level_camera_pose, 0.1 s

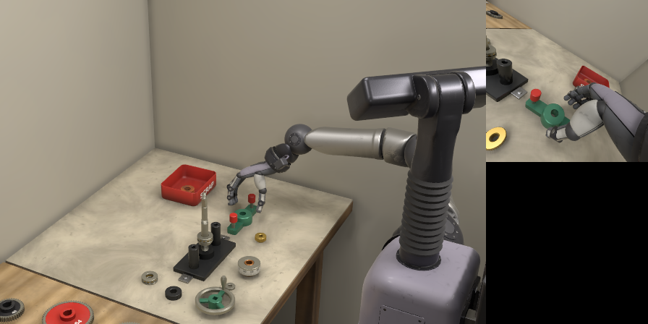R 15 956 1535, -17 92 -35, -89 0 45, 58, tips 12 4 104, 17 74 105, 4 74 105, -10 75 102. Base. Camera 1848, 1 48 88, 100 -1 0
R504739634483592465411500545058t500500500i500500500m500500500r500500500 B500500500

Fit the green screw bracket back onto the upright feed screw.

R503744632483592465411500545058
